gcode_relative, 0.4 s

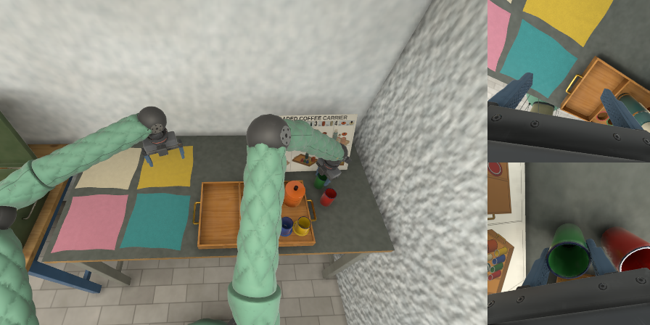R 568 -818 888, 0 0 -100, -99 -13 0, 55. L 737 -146 1127, 0 0 -100, 0 -100 0, 110. Base. Camera 120 -213 1902, 53 -22 -82, -34 -94 3

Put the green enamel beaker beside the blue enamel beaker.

T1 G91 G1 X0.4 Y0.6 Z41.9 A0.0 B0.0 C0.0 S45.2
T2 G91 G1 X0.8 Y0.4 Z-0.5
